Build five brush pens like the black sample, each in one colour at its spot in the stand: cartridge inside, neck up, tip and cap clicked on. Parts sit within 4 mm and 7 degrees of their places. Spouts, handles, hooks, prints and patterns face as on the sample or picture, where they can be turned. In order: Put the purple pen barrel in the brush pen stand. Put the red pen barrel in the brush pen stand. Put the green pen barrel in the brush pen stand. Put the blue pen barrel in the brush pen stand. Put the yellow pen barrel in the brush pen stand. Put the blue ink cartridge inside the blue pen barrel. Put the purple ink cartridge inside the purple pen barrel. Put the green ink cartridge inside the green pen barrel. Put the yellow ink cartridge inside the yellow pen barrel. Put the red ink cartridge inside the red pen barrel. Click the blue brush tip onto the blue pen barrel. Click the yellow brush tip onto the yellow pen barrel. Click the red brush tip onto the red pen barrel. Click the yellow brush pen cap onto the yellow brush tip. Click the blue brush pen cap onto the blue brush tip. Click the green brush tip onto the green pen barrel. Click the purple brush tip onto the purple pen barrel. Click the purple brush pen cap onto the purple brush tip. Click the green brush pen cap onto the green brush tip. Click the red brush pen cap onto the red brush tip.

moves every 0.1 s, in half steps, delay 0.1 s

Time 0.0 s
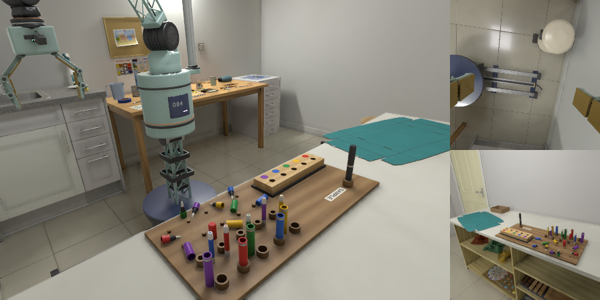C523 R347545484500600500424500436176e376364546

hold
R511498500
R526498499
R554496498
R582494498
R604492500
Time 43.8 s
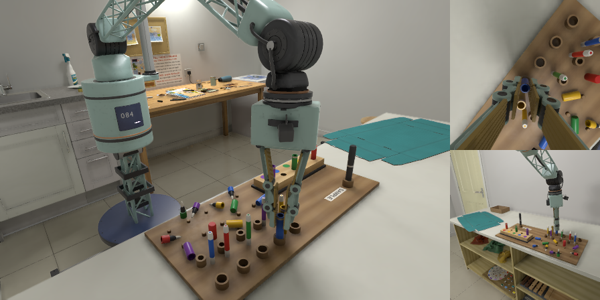C523 R524589373497600492406500534016e461454464

R500472500
R500438500
R499414502
R503398514500498500500
R509404535
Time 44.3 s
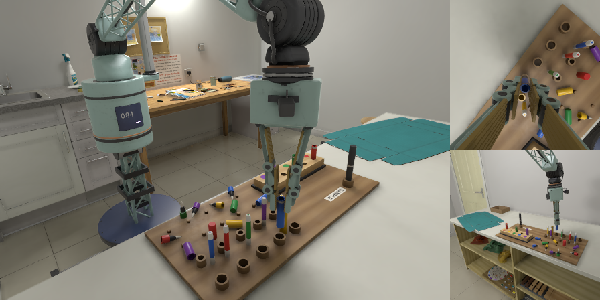C523 R524578373497600491406500534016e460447465

R517428566502494501500
R520452590502490501500
R523476606501490503500
R526488611501490503500
R526500611504490501500
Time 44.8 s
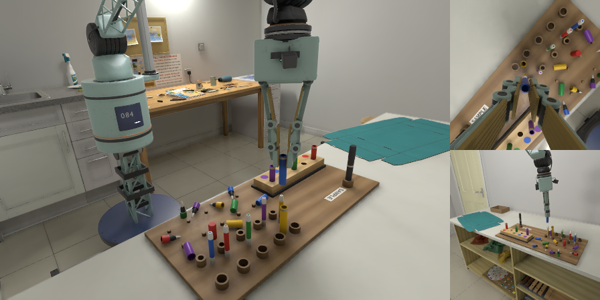C523 R529561393498599490404501528016e460424477

R526506609504488501500
R525512607504488501500
R525520607504490501500
R525530607504490501500
R523540600504490501500
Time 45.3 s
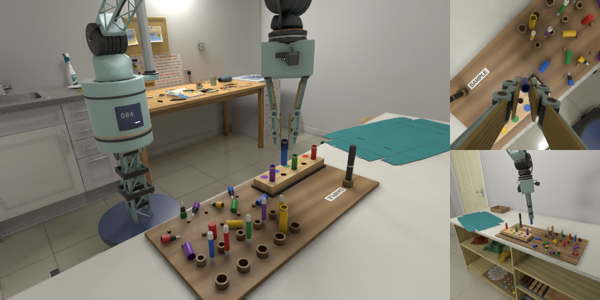C523 R535564421499599490402501518016e465411492

R518546579
R511546553502496501500
R506536525
R503520510
R500508500
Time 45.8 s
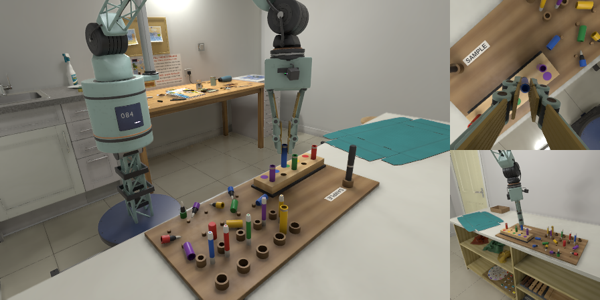C523 R539574436499599490401500514016e472411500

hold
hold
hold
R502510501
R502520501
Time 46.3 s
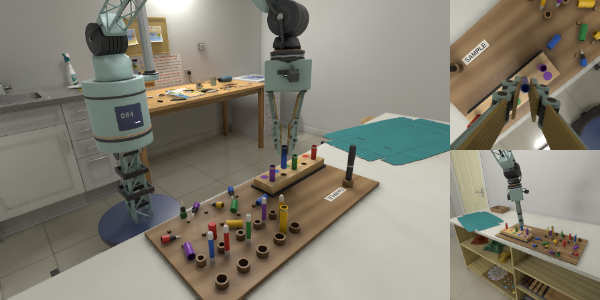C523 R539575436499600491401500514016e472412499

R502526501
R500524500
R500518500
R500516500
R500514500
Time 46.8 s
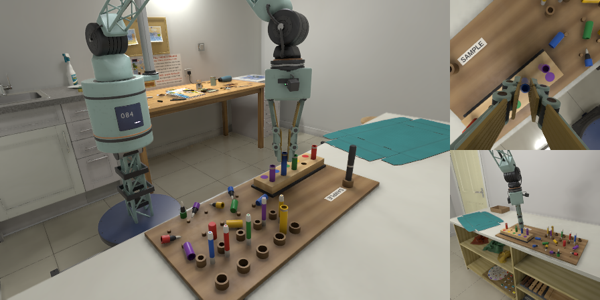C523 R539581436499600491401500514016e474415498

R500516500
R500522500
R500522500
R500520500
R500514500
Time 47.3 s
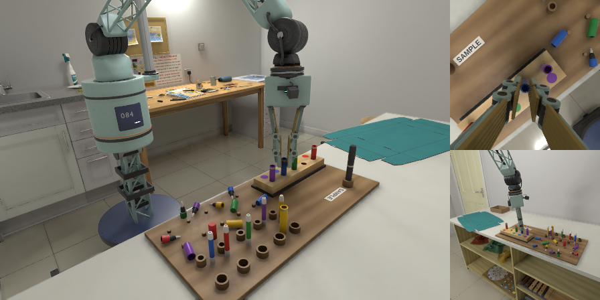C523 R539585436499600491401500514016e475418497

hold
hold
R500500500500500500511
hold
hold
hold
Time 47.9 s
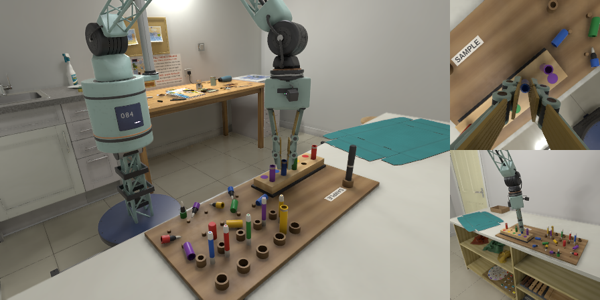C523 R539587436499600491401500514019e475419497

hold
hold
R500490500
R499474497
R498442489
R494422475502498501500
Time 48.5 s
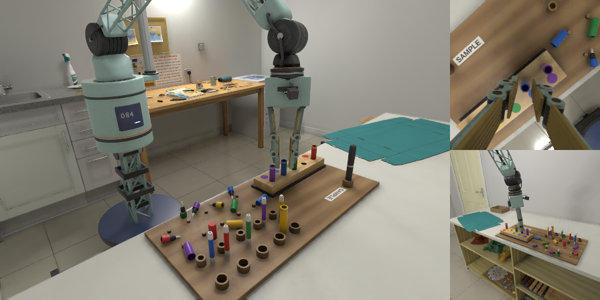C523 R539585436499600491401500514027e475418497

R488428440502492501500
R481454410502488501500
R476480389502488501500
R476492385500488500500
R475504382500488500500
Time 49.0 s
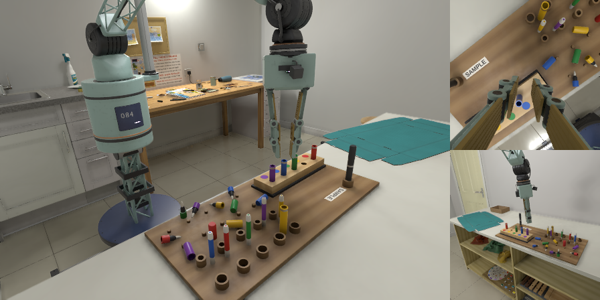C523 R536570419499600492400500507027e467415491

R475514382498486499500
R476520385498486499500
R478522390496488499500
R480530403496492499500
R484532426
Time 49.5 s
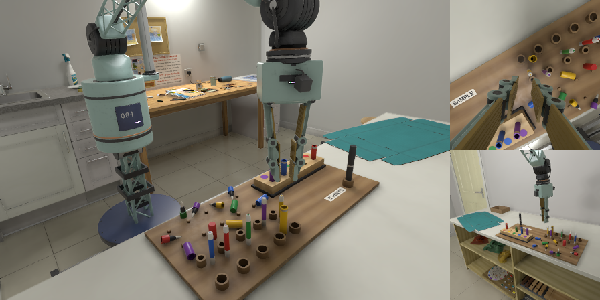C523 R530573390500600493400499495027e462432474

R490526456496498499500
R497518480
hold
R501502498496500499500
hold
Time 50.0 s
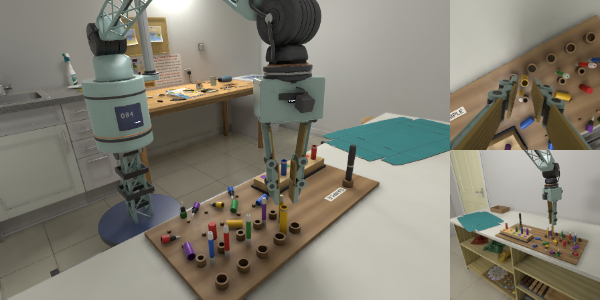C523 R527578380500600493400500493027e460442468

R500500500
R500502500
R500512500
R500528500
R500544500
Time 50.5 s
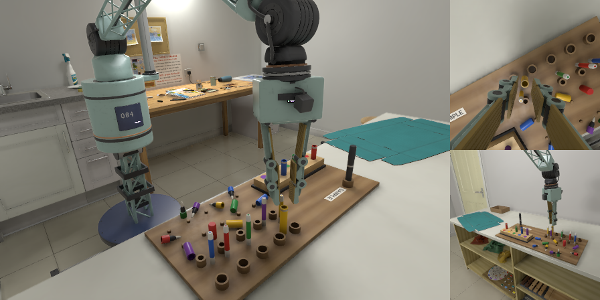C523 R527579380501600492400500493027e460441468

R500550500
R500542500
R500522500
R500504500498500499500
hold
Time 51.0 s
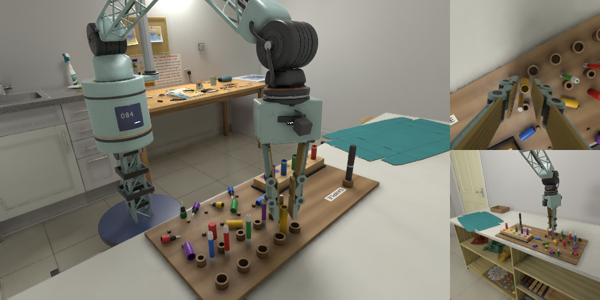C523 R527589380500600492400500493027e462447467

hold
hold
R500500500500500500486
hold
hold
hold
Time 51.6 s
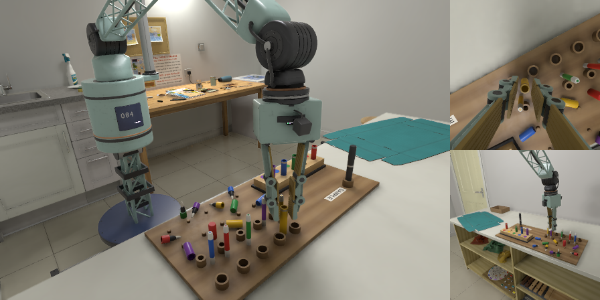C523 R527589380501600491400500493027e462447467

hold
hold
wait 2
R500488500
R500472500
R500438500
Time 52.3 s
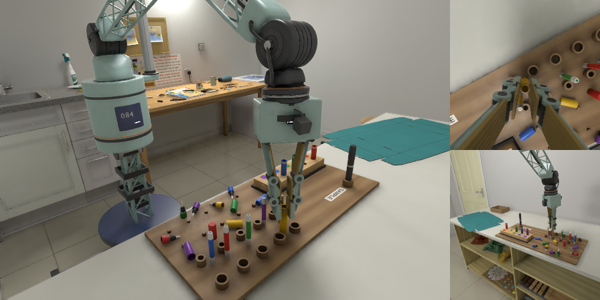C523 R527588380501600491400500493016e462447467

R502412505
R510396520500502500500
R519402541502504501500
R531424568502506501500
R538448588501508503500
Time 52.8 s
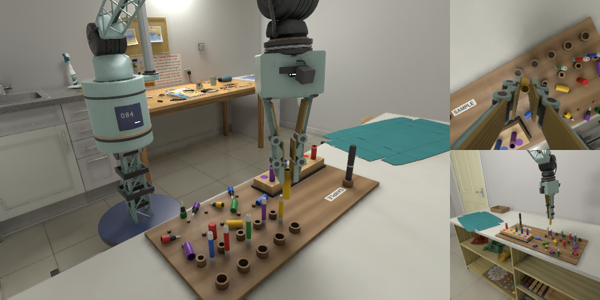C523 R529567383501600491400501494016e460432473

R544466603501508503500
R547480606501508503500
R547494606502510501500
R547502606504510501500
R547508606504508501500
